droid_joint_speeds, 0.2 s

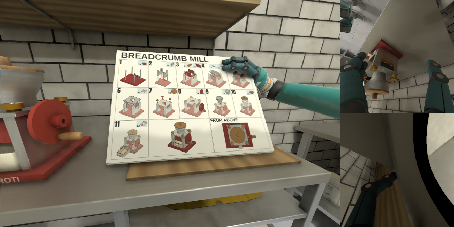R joints 38 56 -4 64 -19 87 45, 501 -331 240, 13 94 32, -83 -7 56, 0, tips 0 -7 144, 12 5 146, -12 8 147. L joints 88 83 -68 66 -61 85 33, 542 425 194, 20 -38 -91, 88 47 0, 126, tips 0 75 146, 12 -74 146, -12 -74 147. Torso joints 480. Base. Head -20 14. Camera 196 -32 185, 91 -33 -24, -34 -94 0

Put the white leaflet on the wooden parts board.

[0.17, -0.09, -0.11, -0.10, -0.06, -0.02, -0.02, 1.00, 0.000, 0.000, 0.000, 0.000, 0.000, 0.000, 0.000, 0.000, 0.000, -0.02, 0.03, 0.00, -0.13, 0.00, 0.04, -0.07, 0.00, 0.000, 0.000, 0.000, 0.000, 0.000, 0.000, 0.000, 0.000, 0.000, 0.000, -0.020, -0.022, -0.07, 0.00, 0.00]
